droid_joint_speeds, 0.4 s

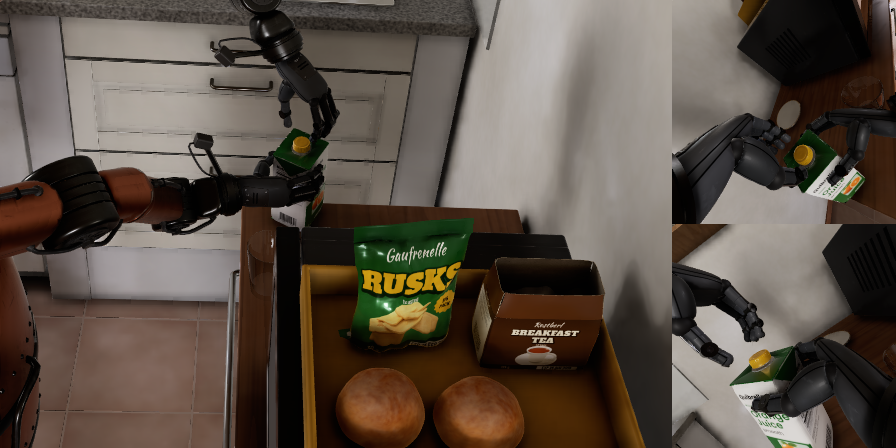R joints -35 110 17 45 14 -62 46, 553 352 1024, 55 84 -6, 84 -54 4, 59, tips 17 3 105, 17 74 105, 3 73 105, -9 73 102. L joints 52 48 39 81 -17 35 -61, 554 360 1087, 1 -1 -100, -79 61 -1, 39, tips 12 -14 104, 17 -65 105, 3 -65 105, -11 -65 102. Torso joints 293. Camera 462 -847 2019, 10 73 -68, 99 -5 9

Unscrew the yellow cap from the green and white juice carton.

[0.00, 0.00, 0.00, 0.00, 0.00, 0.00, 0.00, 0.46, 0.000, 0.000, 0.000, 0.000, 0.000, 0.000, 0.000, 0.000, 0.000, 0.000, 0.000, 0.000, -0.01, 0.01, -0.01, 0.00, 0.00, -0.01, 0.00, 0.52, 0.000, 0.000, 0.000, 0.000, 0.000, 0.000, 0.000, 0.000, 0.000, 0.000, 0.000, 0.000, 0.000]
